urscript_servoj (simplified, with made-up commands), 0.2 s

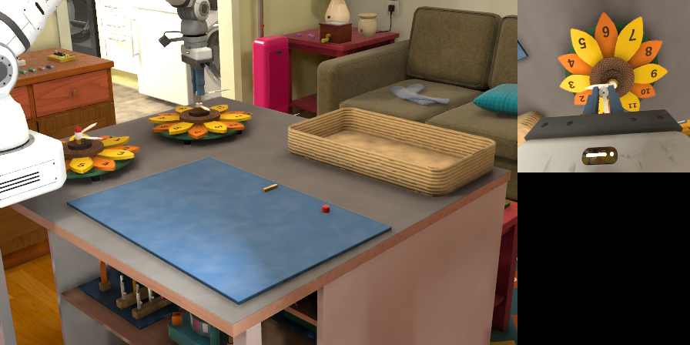R joints -7 50 78 -1 52 -154, 701 77 127, 0 -1 -100, 32 95 -1, 17. Torso joints 546. Base. Camera -577 -1378 625, 67 65 -36, 69 -73 -2
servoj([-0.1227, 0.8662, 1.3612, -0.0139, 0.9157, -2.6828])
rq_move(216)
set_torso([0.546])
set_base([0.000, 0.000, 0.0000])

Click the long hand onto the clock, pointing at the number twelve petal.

servoj([-0.1396, 0.8933, 1.3158, -0.0101, 0.9255, -2.7206])
rq_move(255)
